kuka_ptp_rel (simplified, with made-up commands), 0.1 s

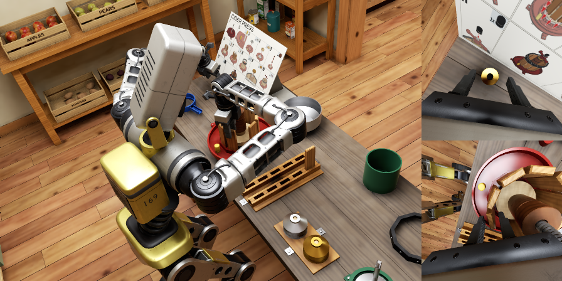R joints 95 3 -88 99 -85 91 -21, 337 68 148, 0 0 -100, 89 45 0, 30. L joints 97 57 -119 62 -80 52 15, 573 484 50, 34 6 -94, 18 -98 0, 68. Torso joints 349. Base. Camera -253 -817 1139, 36 63 -69, 78 -61 -16

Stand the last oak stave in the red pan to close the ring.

R: PTP_REL {A1 1.22, A2 1.37, A3 1.45, A4 -0.02, A5 1.46, A6 1.43, A7 -2.61}
